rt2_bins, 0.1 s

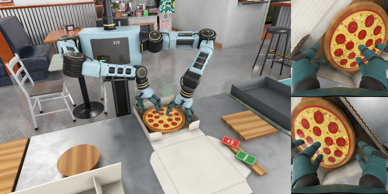R 247 196 50, 11 22 -97, -43 -87 -24, 89, tips 18 -53 131, 19 52 131, -19 52 131, -19 -53 131. L 319 337 49, -11 -22 -97, -43 -87 24, 92, tips 19 53 131, 19 -55 131, -19 -53 131, -19 53 131. Base. Camera 1107 178 622, -87 0 -50, 2 100 -5

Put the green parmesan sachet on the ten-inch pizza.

0 126 124 141 131 126 128 62 128 128 128 128 128 128 128 128 128 128 128 128 130 131 140 125 130 128 62 128 128 128 128 128 128 128 128 128 128 128 128 128 128 128
